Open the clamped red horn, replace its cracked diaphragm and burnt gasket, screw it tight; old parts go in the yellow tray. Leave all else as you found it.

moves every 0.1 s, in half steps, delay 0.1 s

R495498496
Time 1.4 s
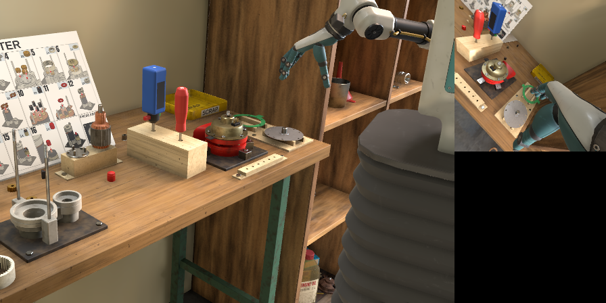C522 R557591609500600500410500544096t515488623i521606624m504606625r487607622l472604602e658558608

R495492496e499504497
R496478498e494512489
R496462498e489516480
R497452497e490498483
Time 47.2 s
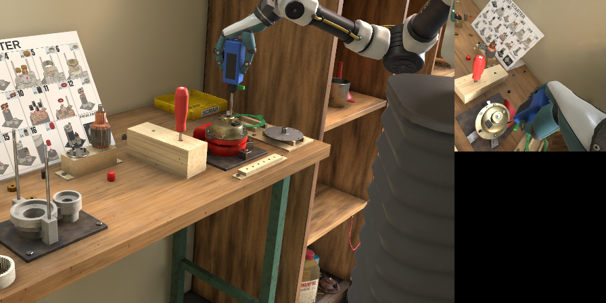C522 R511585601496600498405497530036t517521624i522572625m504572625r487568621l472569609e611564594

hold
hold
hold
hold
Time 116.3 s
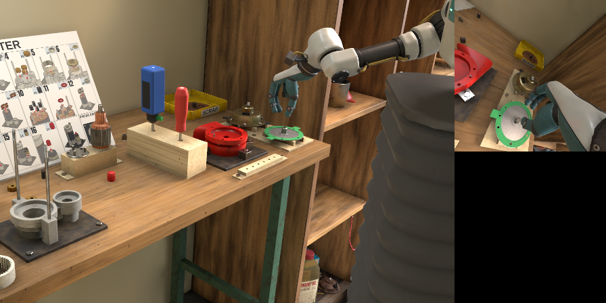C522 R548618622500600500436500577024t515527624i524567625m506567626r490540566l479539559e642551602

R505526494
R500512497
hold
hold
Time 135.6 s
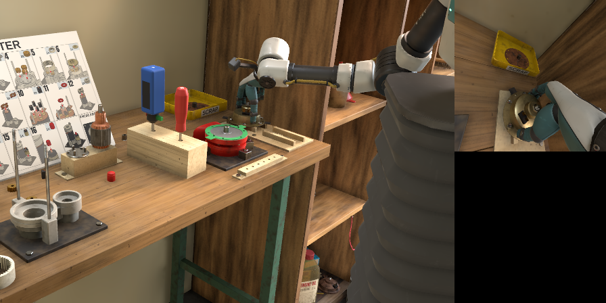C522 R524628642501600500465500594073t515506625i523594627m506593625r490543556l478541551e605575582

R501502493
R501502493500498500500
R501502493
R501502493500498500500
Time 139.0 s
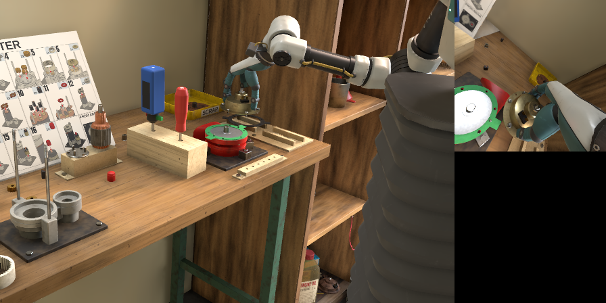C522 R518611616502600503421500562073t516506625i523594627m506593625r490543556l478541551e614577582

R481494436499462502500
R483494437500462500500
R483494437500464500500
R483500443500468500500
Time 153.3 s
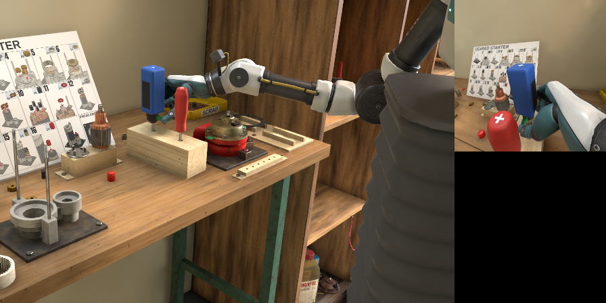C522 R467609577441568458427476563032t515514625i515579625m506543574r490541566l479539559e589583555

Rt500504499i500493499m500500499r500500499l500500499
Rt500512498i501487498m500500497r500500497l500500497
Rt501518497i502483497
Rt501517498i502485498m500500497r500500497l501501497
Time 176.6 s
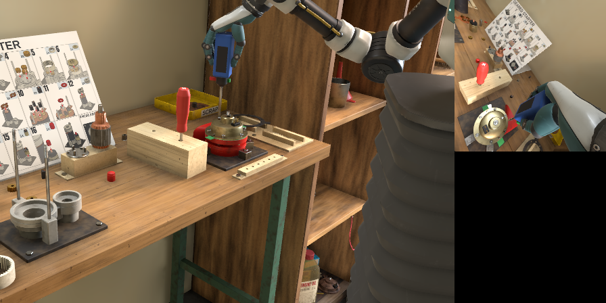C522 R505581601500600497402501521036t516524625i521575625m503575626r487572622l472572609e599569589

R521496497501534498500
R522496496500534500500
R520496496500532500500
R515496498501524498500t499533487i500482496m501490497
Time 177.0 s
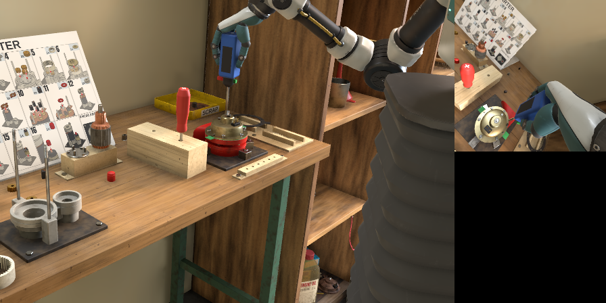C522 R509581601500600497411501546036t515524625i521575625m503575626r487572622l472572609e600573584

R511496496501516498500
hold
hold
hold
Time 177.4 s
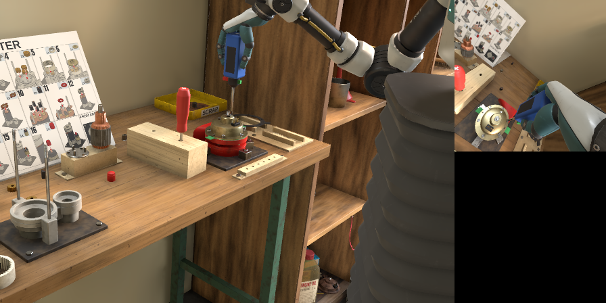C522 R511581601500600497418501557036t514524624i521575625m503576626r487573622l472572609e599575581

hold
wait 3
R500498497
R498504499
R497508500
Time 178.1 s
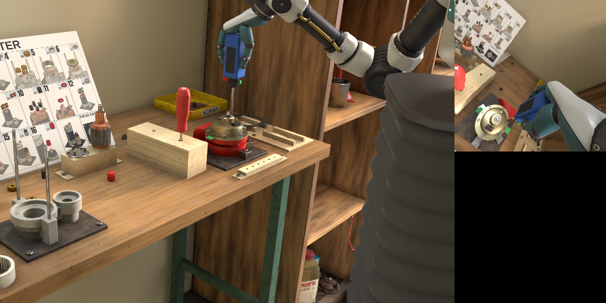C522 R511581601500600497418502557036t514524624i521575625m503576626r487573622l472572609e599575581

R498510499
R500512497
R503518497
R503524497
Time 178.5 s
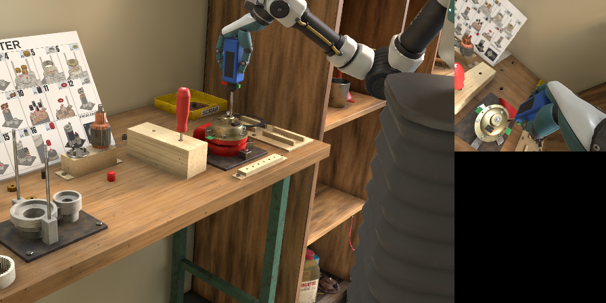C522 R511584602500600498418501557036t514524624i521575625m503576626r487573622l472572609e600576579

R501526498
R501522498t505533488m501489497r501495499
R500518500
hold
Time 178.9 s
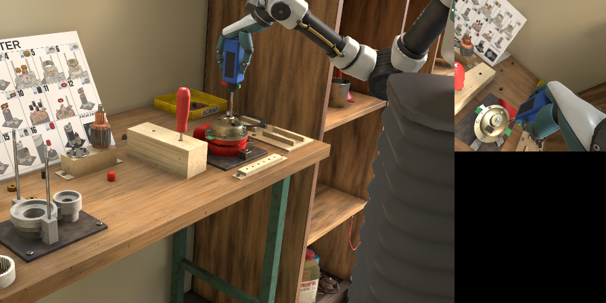C522 R511584601499600498418500557036t513524624i521574625m503576625r487573622l472572609e600576579

R500516497
hold
hold
hold
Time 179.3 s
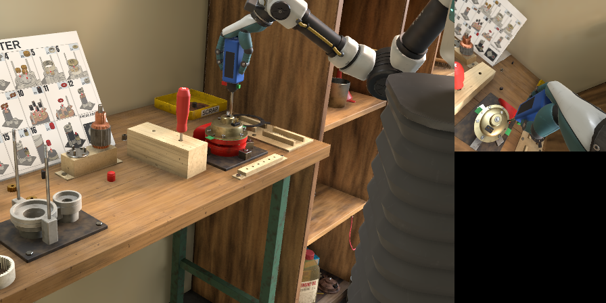C522 R511585602499600498418500557036t515524624i521575625m504575625r487573621l472572609e600576579

hold
hold
hold
hold
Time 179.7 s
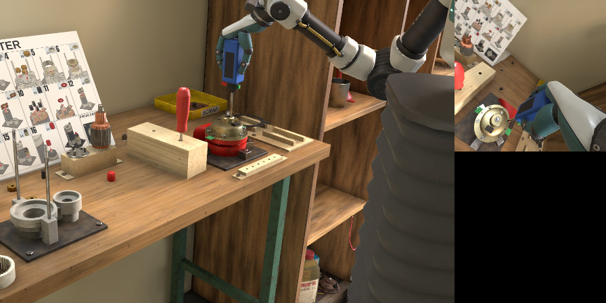C522 R511585601499600498418500557036t515524624i521575625m504575625r487573621l472572609e600576579

hold
hold
hold
hold
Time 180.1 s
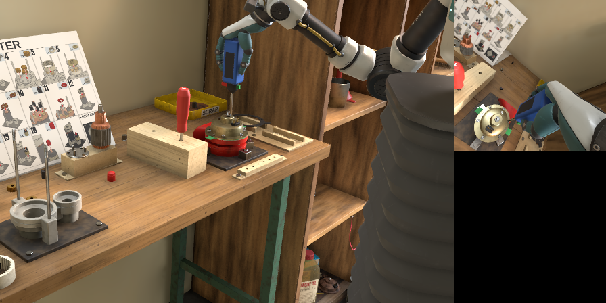C522 R511585601499600498418501557036t515524624i521575625m504575625r487573621l472572609e600576579

hold
hold
hold
hold
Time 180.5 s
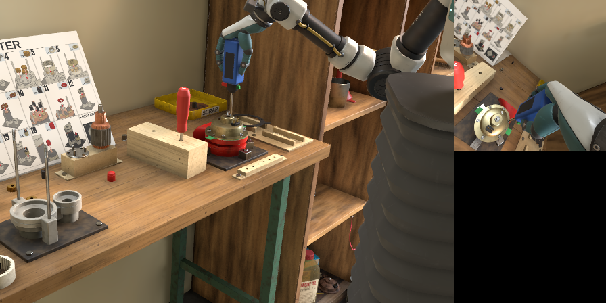C522 R511585601499600498418501557036t515524624i521575625m504575625r487573621l472572609e600576579

hold
hold
R501510498
hold
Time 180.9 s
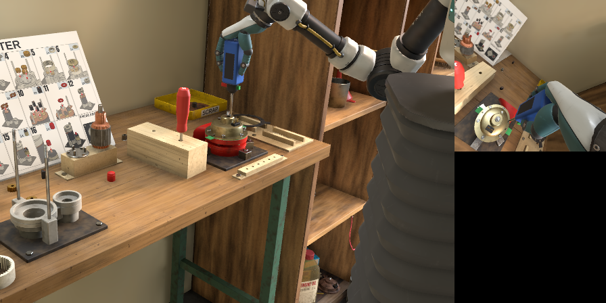C522 R511585601499600498418501557036t514524624i521574625m504576625r487573621l472572609e600576579

R501512498
hold
hold
Rt509533488i499484496r500494499
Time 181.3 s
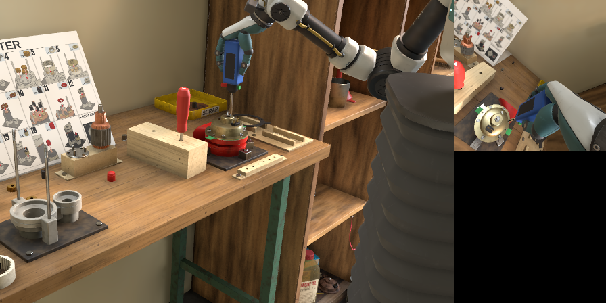C522 R511585601499600498417500556036t511524624i522574625m504577625r487575622l472572609e601576579

hold
R501510498500504497500t516534489i498486497m499486497
Rt520534488i498488497
R500512500t522535488
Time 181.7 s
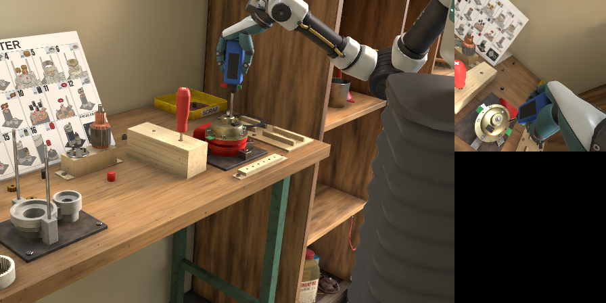C522 R511586601499600498417500556035t503524623i523571625m506578625r487574622l472572609e601576579

Rt523535487
Rt524535487
Rt525536487m498485496r501495499
hold
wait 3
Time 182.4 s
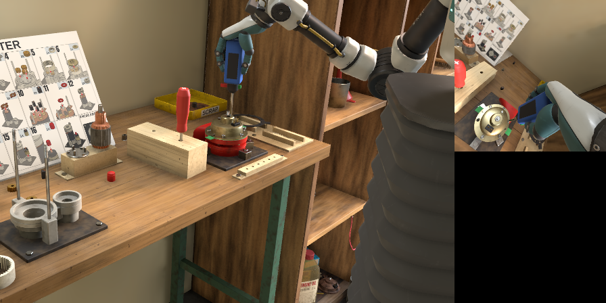C522 R511586601499600498416500555036t505524623i523571625m506578625r487573622l472572609e601576580

R501502498
R501492498498504499500
R501490498500490500500t525536486i497486497m497485496
R503490497500474500500
R503492497499468502500
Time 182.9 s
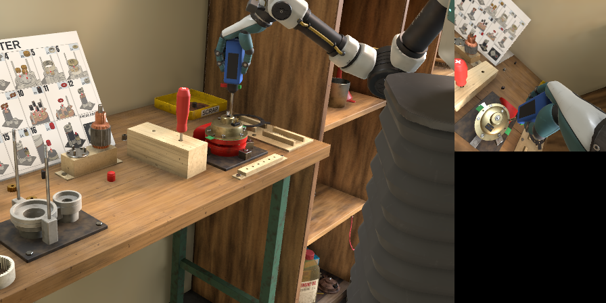C522 R511585602500600498414501551036t507524623i523572625m506578625r487573622l472572609e602575582

R501492496499466502500
R501492493500466500500
R501492493500466500500t515534486i498481495r501498500
R502492494500464500500
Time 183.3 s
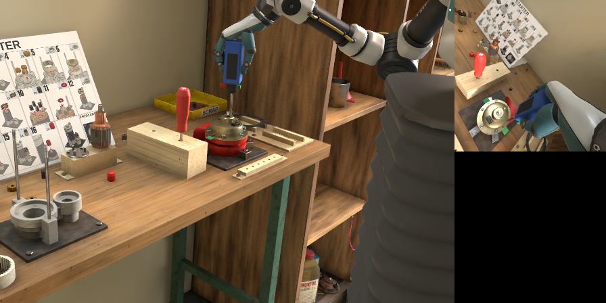C522 R512585602501600498403502525036t518525624i521576625m503577625r487568621l472572609e608568592

R501492496499466502500t509533487i498479495m500488497r500503501
R501492496499480502500t505532487r500508502
Rt502532488
Rt499532488i500478495
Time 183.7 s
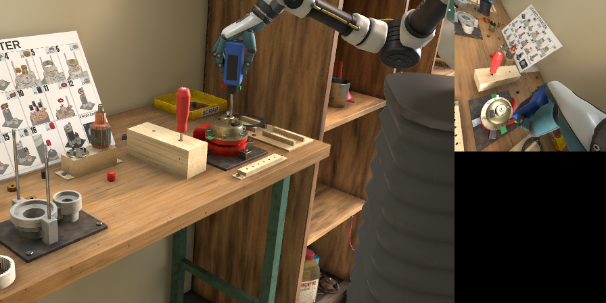C522 R512585601502600498400502501034t526526624i519577625m503574625r487563620l472572609e611561599

Rt498532488i501479495m501492498r501505501
Rt498532488i501480496m501493498r501494498
R501492498502492501500
R501492498502486501500t497532488
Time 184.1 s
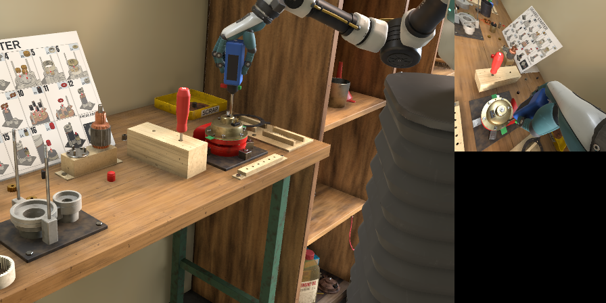C522 R512585601502600498400502501035t524525624i520576625m503574625r487571622l472572609e611561599

R501488498500490500500
R501482498t495532487r501497500
R500480497
R501484496t495532487m501492497
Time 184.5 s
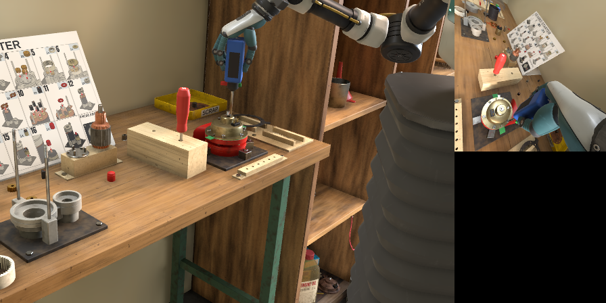C522 R512583601501600498400501494035t523525624i520576625m503574625r487569621l472572609e612558601

R504490495499508502500
R507492495499516502500t496533487r500496499
R511492494500524500500
R517492493500532500500
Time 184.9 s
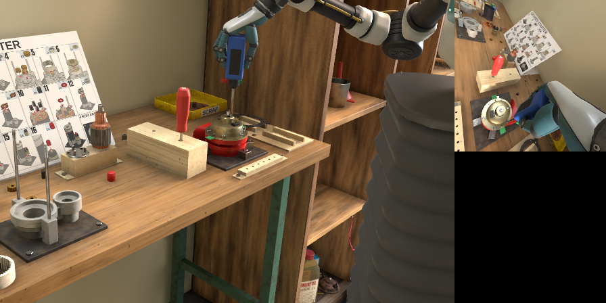C522 R513582601501600498400501500036t519524624i520575625m503575625r487571622l472572609e613557602

R516492490502534501500t497533488i501481496m501490498r501494498
R518492492503536500500
R516494490500536500500
R513494488500536500500
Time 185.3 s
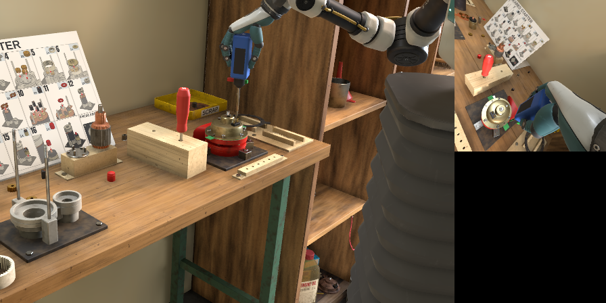C522 R516581600500600498403500525036t516524625i521575625m503575625r487572622l472572609e615561599

R512496484501536498500t499533487i499482496r501494499
R507496480501534498500
R507496477500534500500
R507496477500532500500
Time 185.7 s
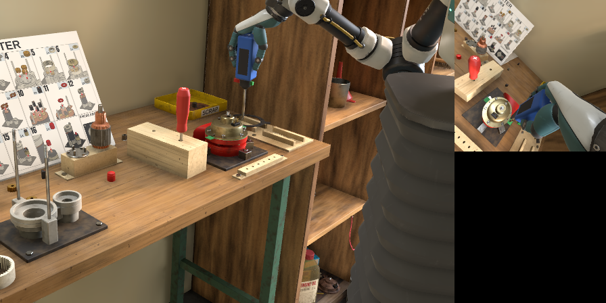C522 R519581597499600498414500550036t515524624i521575625m503576625r487573622l472572609e610573587

R506498481501524498500
R503496487501516498500
R504496493501508498500
hold
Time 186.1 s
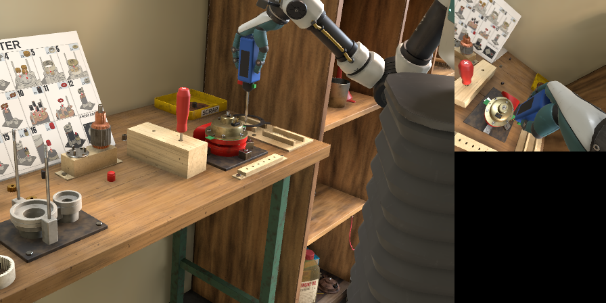C522 R520581594499600498425500566036t514524624i520575625m503576626r487573622l472572609e603580573

hold
hold
R498496496
R494500495
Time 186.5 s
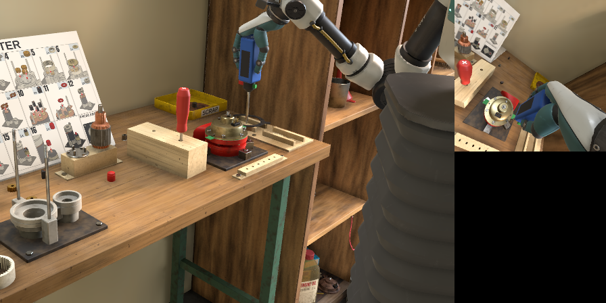C522 R520581594499600498426501567036t514524624i520575625m503576626r487573622l472572609e603581572

R492506493
R494510495
R498512496
R501516498
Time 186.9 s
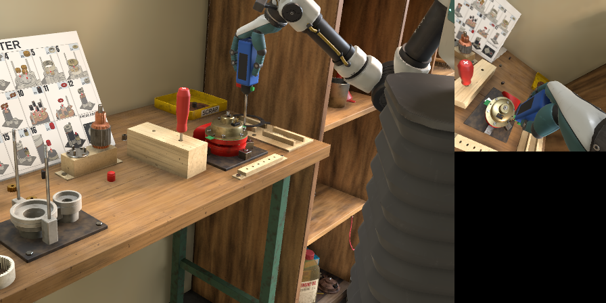C522 R519583593499600498426501567036t514524624i520575625m503576626r487573622l472572609e602582570

R503522497
R503528497
Rt504534488i500483496r501494499
R500522500
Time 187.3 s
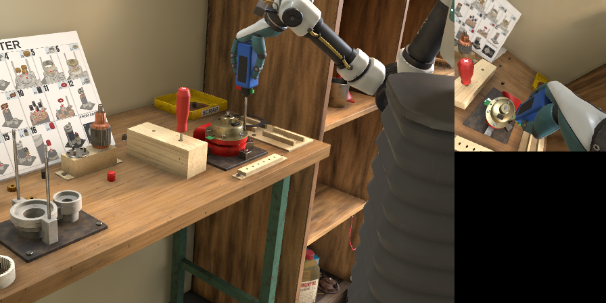C522 R519585593498600500426499567036t514524624i520574625m503575625r487573622l472572609e603582569

R500518500
hold
hold
hold
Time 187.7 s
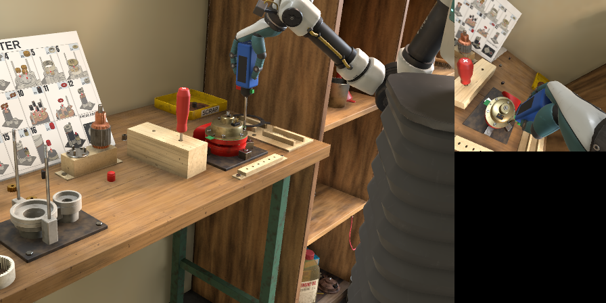C522 R519585593498600499426499567036t515523624i521574625m503575625r488572622l472572609e603582569

hold
hold
hold
hold
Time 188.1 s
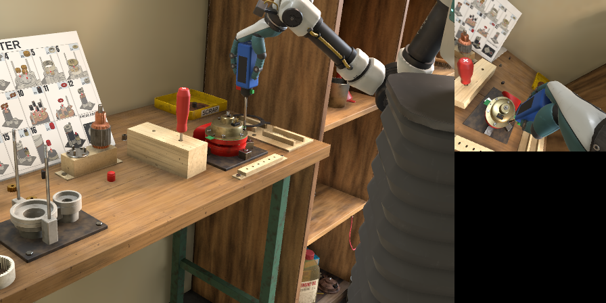C522 R519585593498600499425499567036t515523624i521574625m503575625r488572622l472572609e603582569

hold
hold
hold
hold
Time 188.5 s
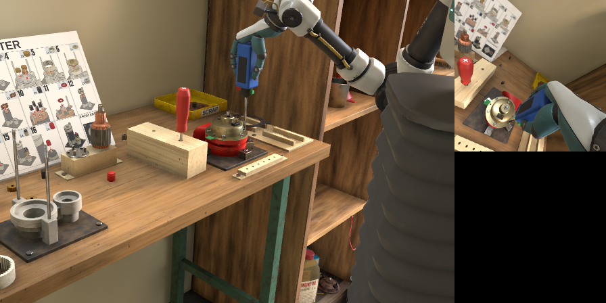C522 R519585593498600499425499567036t515523624i521574625m503575625r488572622l472572609e603582569

hold
hold
hold
hold
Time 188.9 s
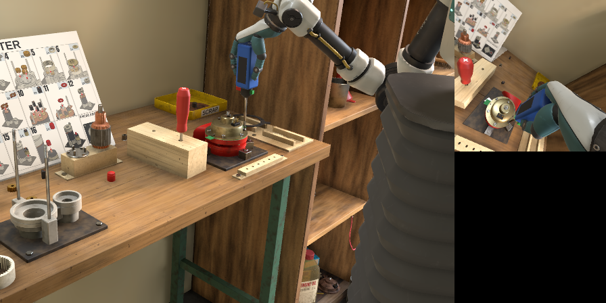C522 R519585593498600499425499567036t515523624i521574625m503575625r488572622l472572609e603582569

hold
R500512497
R500510497
hold
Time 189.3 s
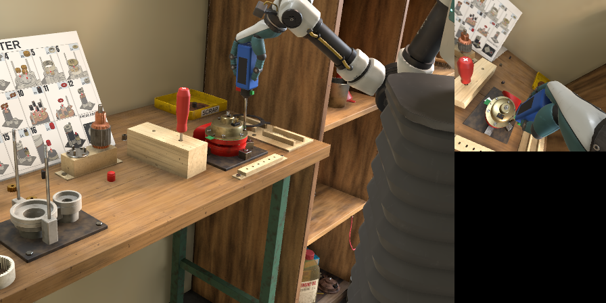C522 R519585593499600499425500567036t515523624i521574625m503575625r488573622l472572609e603582569

hold
hold
Rt507534488r500493498
R503512497
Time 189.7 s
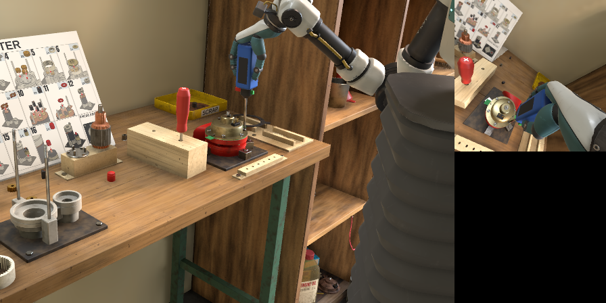C522 R519585593499600499425500566036t511524624i521574625m504576626r488575622l472572609e603582569

Rt512534488i499485496m500487496r500492498
Rt516534488
Rt521534488i498487497m499485496
Rt523535488
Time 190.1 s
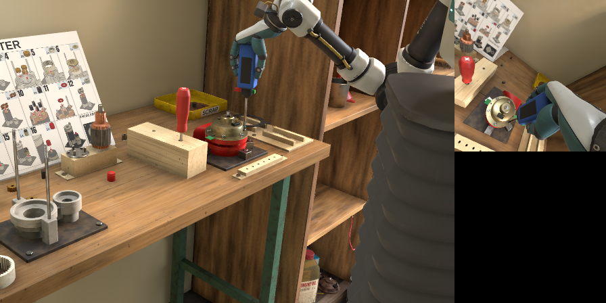C522 R519586593499600499424500565035t503524623i522571625m505578626r487574622l472572609e604582570

Rt524535487
hold
Rt526536487m498485496
hold
hold
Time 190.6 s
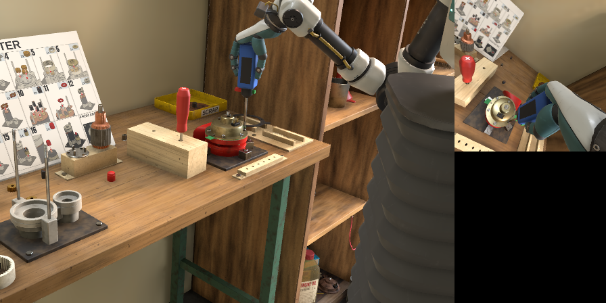C522 R519586593499600499424500565036t504524623i522571625m506578625r487573622l472572609e604582570

hold
R500512497
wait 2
R500502497
R500492497497504500500
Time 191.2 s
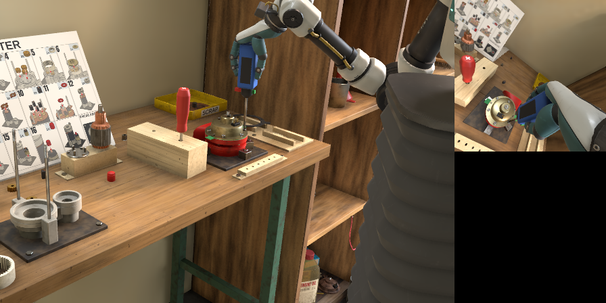C522 R519586593499600500424500565036t505524623i522572625m505578625r487573622l472572609e604582570

R501490496499490502500
R502492494499476502500
R502492494499468502500
R502492494499466502500i498484496m498485496
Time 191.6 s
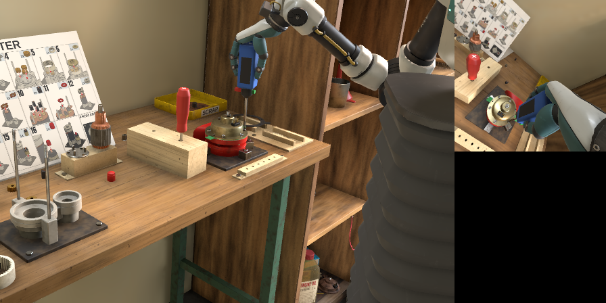C522 R519585593500600499417501556036t510524624i522573625m505578626r487572622l472572609e608580576

R502492494499466502500
R502492494502464501500t515535485i498481495m499486496r501498500
R502492491502464501500
R502492491499468502500t509534486i499480495m500489497r501504501
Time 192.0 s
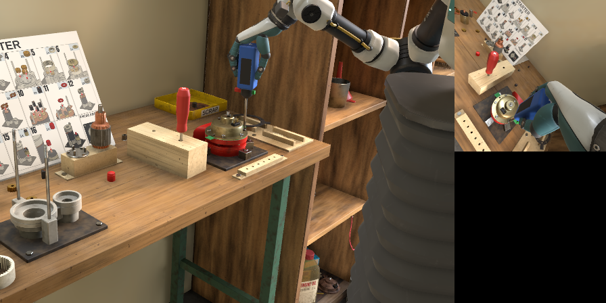C522 R520585593501600499404501530036t521525624i521576625m503576625r487567621l472572609e617569591

R500492494499480502500t505533487i499479495r500508502
hold
R500492494t499532488i500478495
R500492497499502502500t499532488i501480496m501493498r501495499
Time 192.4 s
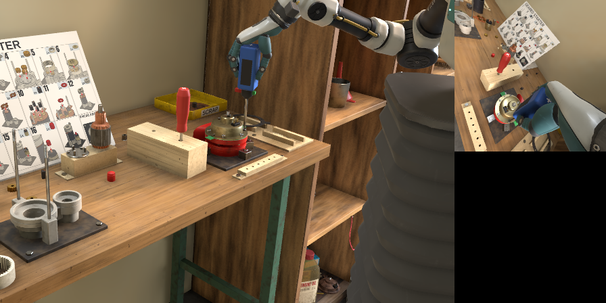C522 R521585593501600499401501513034t527526624i519576625m502573625r487571622l472572609e621561599

R500492497
Rt498532488
R500490497t496532487i501480495r501500500
R498484496500498500500
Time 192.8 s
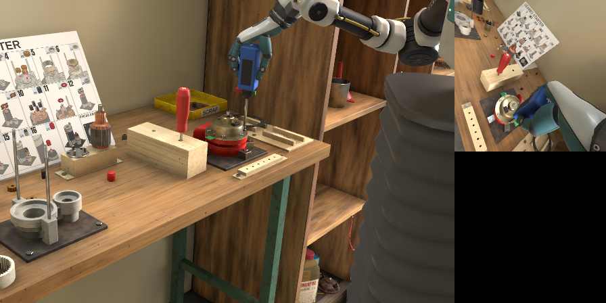C522 R521585593500600498401500514034t525525624i519576625m503573625r488569622l472572609e621560600

R500480497500496500500t495532487
R500484497500496500500t495532488m501492498r500497499
R500488497500500500500
R499490492500508500500
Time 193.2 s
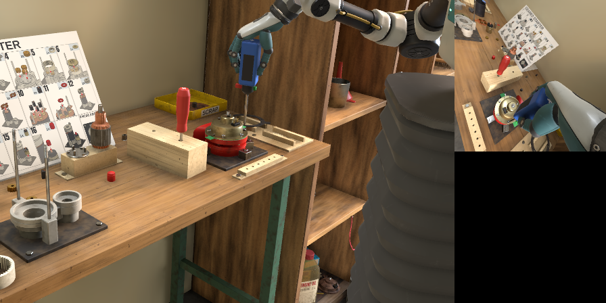C522 R521582593500600498401500511035t522525625i520576625m503574625r488570622l472572609e622556603

R502492486497514500500t496533487r501495499
R504492474496524502500
R505494470497532500500
R498494472499534502500t496533487i500481496
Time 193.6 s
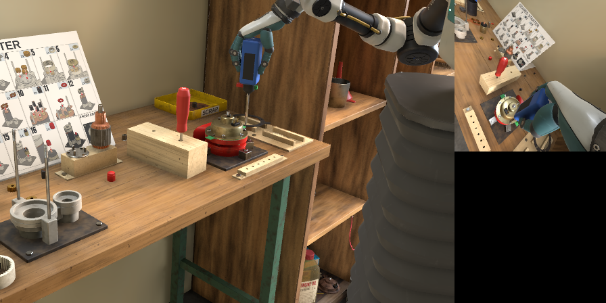C522 R521581590499600496402500522035t520524625i520575625m503575625r488571622l472572609e620562598

R488496474499534502500
R485498474500536500500
R486498477501534498500
R487498481501526498500t497533487i500482496m501490497
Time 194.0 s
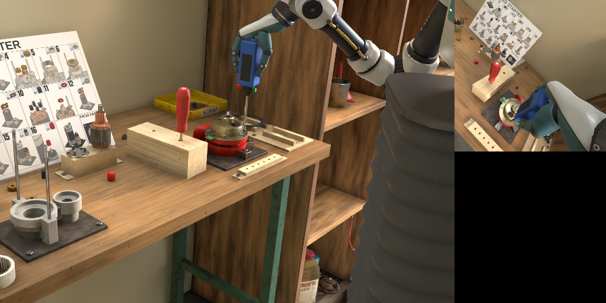C522 R520581585496600495412499547036t518524625i520575625m503575625r488572622l472572609e607581573

R493496486501516498500
R498496493500508500500
hold
hold
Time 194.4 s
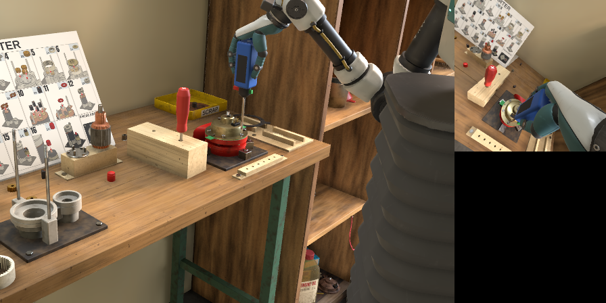C522 R518581582496600496419500559036t516524624i521575625m503575625r488572622l472572609e599585559

R501494496501500498500
hold
hold
R500496497
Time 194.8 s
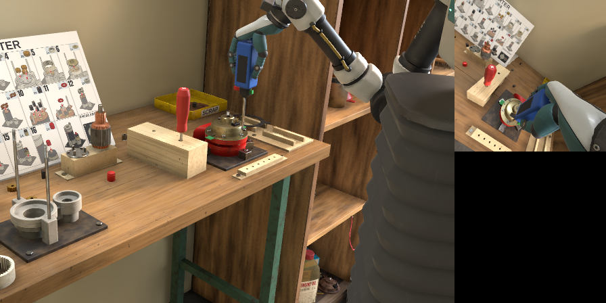C522 R518582582497600496419500559036t516524624i521575625m503575625r488572622l472572609e599585558

R500500497
R501506496
R502510494
R501512496
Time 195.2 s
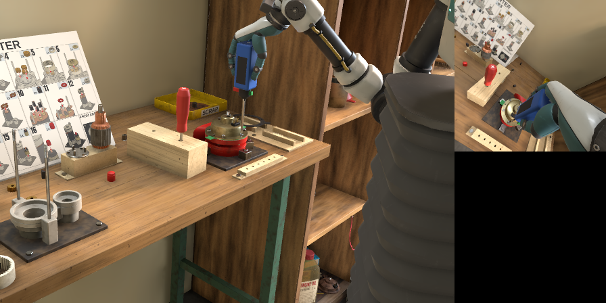C522 R518583582497600496419500559036t516524624i521575625m503575625r488572622l472572609e599585558

R501516496
R501522496
R501526496
Rt503534487i500483496r500494498
